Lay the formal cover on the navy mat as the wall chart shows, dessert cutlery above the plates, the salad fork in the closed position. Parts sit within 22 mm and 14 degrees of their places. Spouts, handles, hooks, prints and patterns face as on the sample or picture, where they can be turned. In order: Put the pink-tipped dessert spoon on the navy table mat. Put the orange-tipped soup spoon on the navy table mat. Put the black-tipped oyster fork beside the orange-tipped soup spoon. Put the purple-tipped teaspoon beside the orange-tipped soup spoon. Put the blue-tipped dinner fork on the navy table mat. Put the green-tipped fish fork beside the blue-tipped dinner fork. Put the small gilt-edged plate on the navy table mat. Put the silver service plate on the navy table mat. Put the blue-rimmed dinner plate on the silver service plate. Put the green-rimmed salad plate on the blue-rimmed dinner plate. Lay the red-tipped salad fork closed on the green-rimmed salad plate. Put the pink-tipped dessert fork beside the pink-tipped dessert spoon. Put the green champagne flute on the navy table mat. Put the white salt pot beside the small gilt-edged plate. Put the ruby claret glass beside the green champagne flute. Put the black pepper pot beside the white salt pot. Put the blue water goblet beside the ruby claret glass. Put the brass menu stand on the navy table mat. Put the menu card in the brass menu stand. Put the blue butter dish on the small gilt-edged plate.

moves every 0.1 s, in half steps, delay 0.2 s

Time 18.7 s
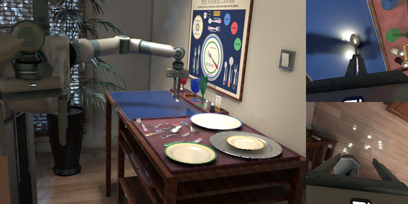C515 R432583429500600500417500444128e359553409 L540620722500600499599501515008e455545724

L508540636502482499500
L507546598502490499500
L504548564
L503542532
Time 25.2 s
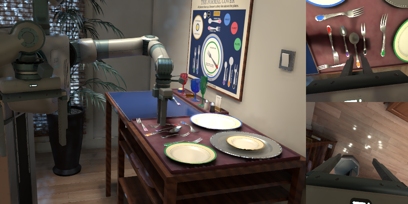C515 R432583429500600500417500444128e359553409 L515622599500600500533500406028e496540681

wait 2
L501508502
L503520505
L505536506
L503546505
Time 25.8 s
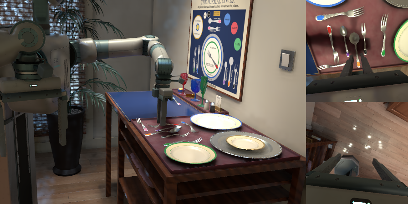C515 R432583429500600500417500444128e359553409 L515623599500600500533500406028e496540681

L501548502
L499540502
L499530502
L499520502
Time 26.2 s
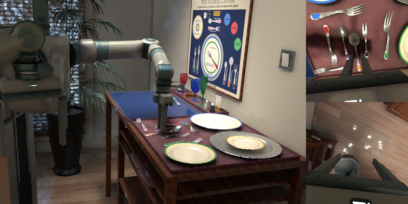C515 R432583429500600500417500444128e359553409 L515629600500600500533500406028e496544681

L499512502
hold
hold
hold
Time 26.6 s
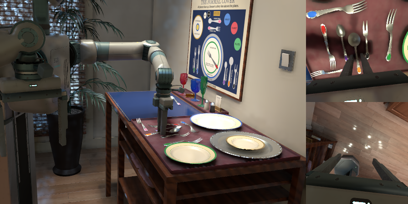C515 R432583429500600500417500444128e359553409 L516633600500600500533500406028e497547681

hold
L498498501500500500472
hold
hold
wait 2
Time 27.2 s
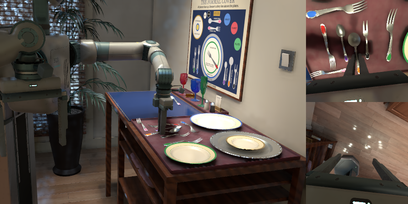C515 R432583429500600500417500444128e359553409 L515633600500600500533500406008e497547681

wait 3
L499492502
L499478502
L497456510
L492428521e487458521
Re504500499 L483414549e470448545
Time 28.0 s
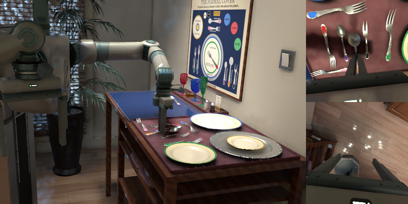C515 R432583429500600500417500444128e359553409 L516632600500600500533500406008e497546681

L473412584e448450578
L462432620500502500500e422466608
L455452645e402482626
L449476658e389500628
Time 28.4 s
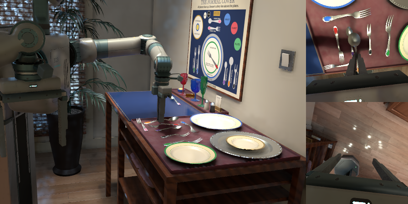C515 R432583429500600500417500444128e359553409 L512618610501600500533499406008e489538692

L447494664501502502500e377512628
L447508666e366524623
L447516664e358528612
L447524664502502501500e350534604
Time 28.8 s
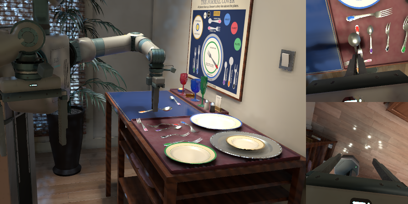C515 R432583429500600500417500444128e359553409 L505615636500600499532499405008e470539713

L448532662e349534589
L451544650e360534571
L458554627
L469558597
